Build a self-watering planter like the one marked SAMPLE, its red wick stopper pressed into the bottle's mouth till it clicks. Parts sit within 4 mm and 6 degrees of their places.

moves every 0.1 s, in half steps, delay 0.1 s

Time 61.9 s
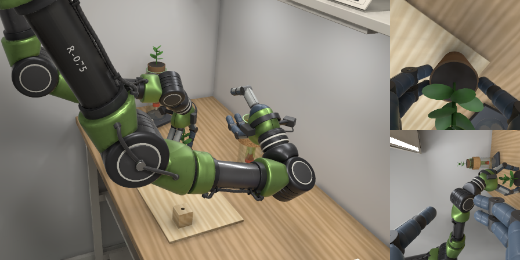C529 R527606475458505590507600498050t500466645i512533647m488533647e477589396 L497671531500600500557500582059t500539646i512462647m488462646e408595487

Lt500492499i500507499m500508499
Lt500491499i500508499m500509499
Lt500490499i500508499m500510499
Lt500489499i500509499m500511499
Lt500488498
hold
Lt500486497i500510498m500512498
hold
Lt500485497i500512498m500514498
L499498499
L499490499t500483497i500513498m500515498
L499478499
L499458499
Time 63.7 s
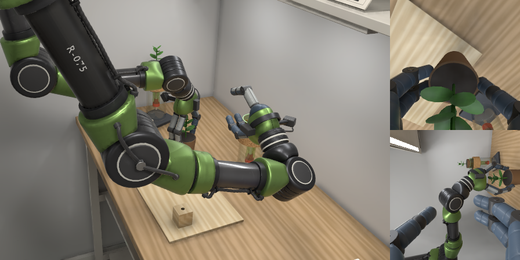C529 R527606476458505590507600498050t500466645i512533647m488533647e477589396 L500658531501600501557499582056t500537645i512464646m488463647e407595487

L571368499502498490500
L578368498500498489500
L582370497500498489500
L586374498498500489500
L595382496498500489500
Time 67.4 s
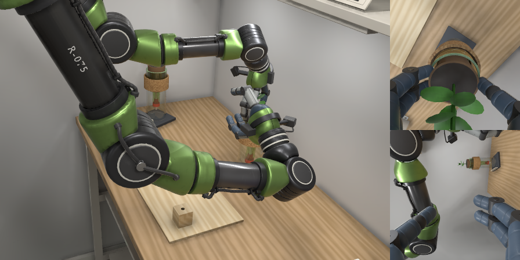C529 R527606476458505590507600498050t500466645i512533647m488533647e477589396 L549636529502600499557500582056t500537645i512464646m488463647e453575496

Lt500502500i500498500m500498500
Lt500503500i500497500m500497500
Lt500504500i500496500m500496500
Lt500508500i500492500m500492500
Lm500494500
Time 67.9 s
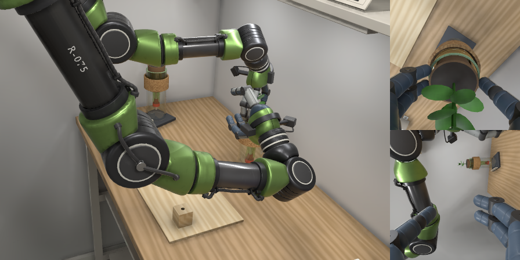C529 R527606476458505590507600498050t500466645i512533647m488533647e477589396 L549636529502600499557500582065t500541645i512460647m488459647e453575496

hold
Li500498500
Lt500504500i500496500m500496500
L499492499t500510501i500490500m500490500
L499484499
L497472500
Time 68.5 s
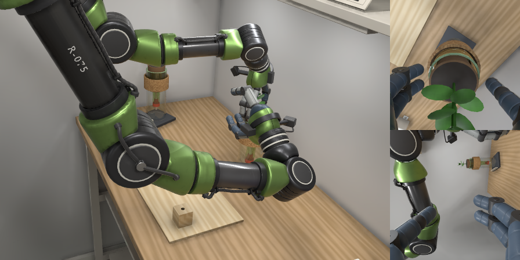C529 R527606476458505590507600498050t500466645i512533647m488533647e477589396 L549636529502600499557500582087t500553646i512449647m488448647e453575496

L493464501
L477468511497500497500
L458476523495500494500
L435492539492500491500
L419502551490500490500
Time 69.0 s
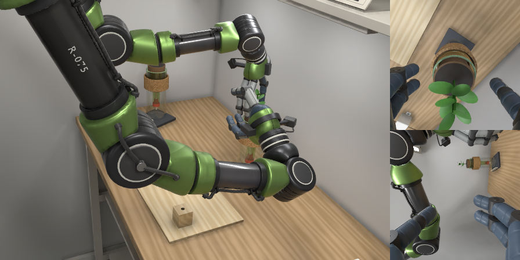C529 R527606475458505590507600498050t500466645i512533647m488533647e477589396 L546631531504600497557500582095t500557646i512445647m488445647e451577496

L407510562491500487500
L403516566489500486500
L404518568491500484500
L407520565491500484500
L418518558492500486500
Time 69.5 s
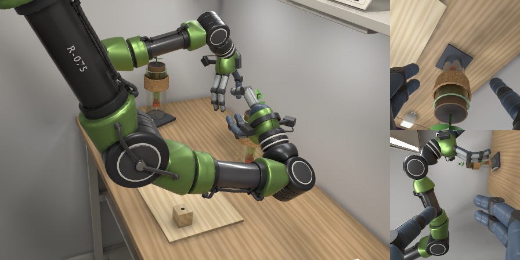C529 R527606476458505590507600498050t500466645i512533647m488533647e477589396 L529633543513599491557500582095t500557646i512445647m488445647e434586499

L429516547492500488500
L452510531
hold
L489502505
hold
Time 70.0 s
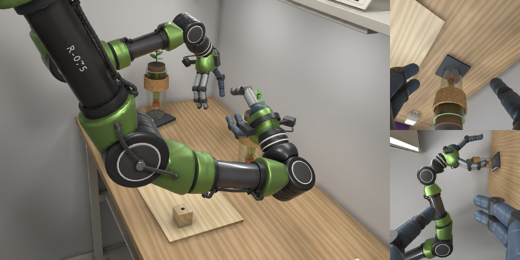C529 R527606476458505590507600498050t500466645i512533647m488533647e477589396 L518636550519597487557500582095t500557646i512445647m488445647e423591499

hold
hold
hold
hold
L499498499
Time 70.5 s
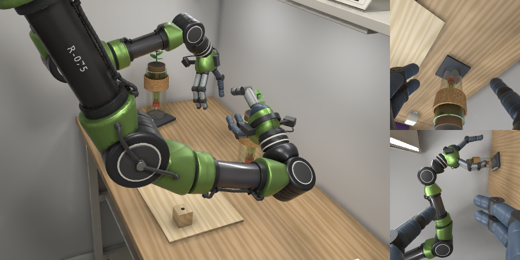C529 R527606476458505590507600498050t500466645i512533647m488533647e477589396 L518636550519597487557500582095t500557646i512445647m488445647e423591499

hold
hold
hold
hold
hold
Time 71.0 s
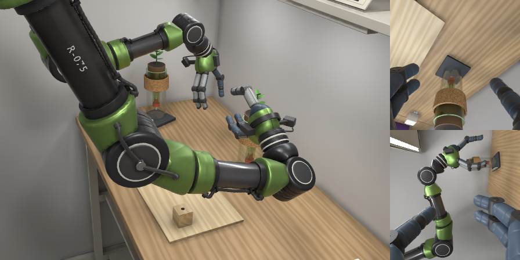C529 R527606476458505590507600498050t500466645i512533647m488533647e477589396 L518636550519597487557500582095t500557646i512445647m488445647e423591499

done
